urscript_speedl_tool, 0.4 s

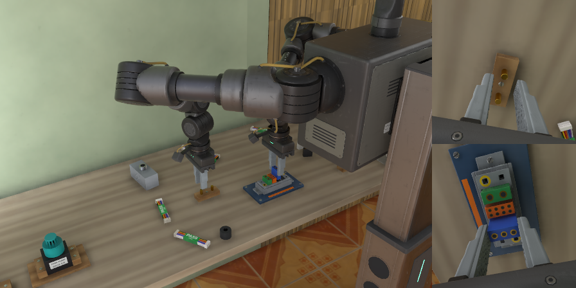R 177 783 1159, 0 100 0, -49 0 87, 33. L -70 794 1110, 0 100 -1, -50 1 87, 26. Base. Camera 858, -1 51 86, 100 3 0

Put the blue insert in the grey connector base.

speedl(in_tool([-0.001, -0.002, 0.020, 0.00, 0.00, -0.02]), a=5) # right
rq_move(255) # right
speedl(in_tool([0.000, 0.000, 0.000, 0.00, 0.00, 0.00]), a=5) # left
rq_move(195) # left
set_base([0.000, 0.000, 0.000])
